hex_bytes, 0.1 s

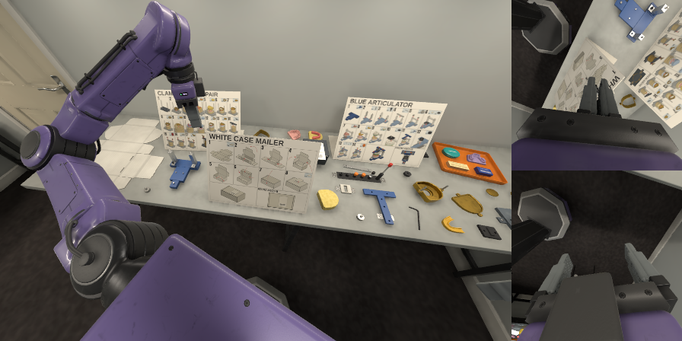R 519 419 36, -1 100 1, 96 0 27, 94. L -178 306 427, 0 100 0, -25 0 97, 9. Base. Head 29 52. Camera 673, 0 79 62, 100 0 0

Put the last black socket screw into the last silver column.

80C8088018008008000008097FD7FE800800800FFF8D88058A7800800
